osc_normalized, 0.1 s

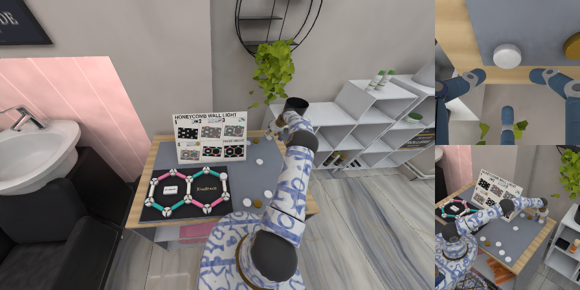R 744 -276 68, 46 0 -89, 44 87 23, 62, tips 0 -39 147, 34 20 146, -34 20 147. Base. Head -4 47. Camera 20 145 748, 68 -5 -73, -7 -100 0

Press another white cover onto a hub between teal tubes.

[0.008, -0.005, -0.021, 0.000, 0.000, 0.000, 0.13, 0.000, 0.000, 0.000, 0.000, 0.000, 0.000, 0.000, 0.000, 0.000, 0.000, 0.000, 0.000, 0.000, 0.000]
